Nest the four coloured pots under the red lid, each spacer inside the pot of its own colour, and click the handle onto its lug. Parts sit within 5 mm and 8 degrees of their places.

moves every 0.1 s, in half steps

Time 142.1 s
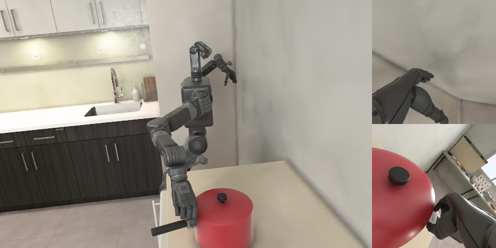C520 R490656445495600497532499405014t515526624i515565625m507545563r490543556l478542551e462609543 L578614797500600500422500438096t515512623i521394624m504394625r487393622l472396602e495610796

R503524500
R501528498
R501532498
R501536498t505537484
R502504494502500501500
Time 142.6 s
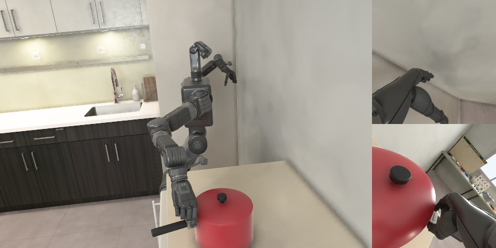C520 R491656446495600496531498405014t514527623i515566625m507545563r490543556l478542551e462609543 L578615798500600499422500438096t515512623i521394624m504394625r487393622l472396602e496610796

R501504496
hold
R503506500
L502500501
hold
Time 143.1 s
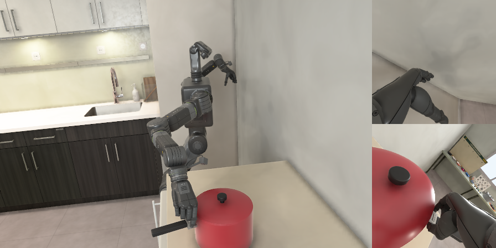C520 R491656445495600496531498405015t514526624i515565625m507545563r490543556l478542551e462609543 L577614797500600500422500438096t515512623i521394624m504394625r487393622l472396602e495610796

R503506500
R502504501502500501500
R502502501
R503500500
R503498500
R503496500
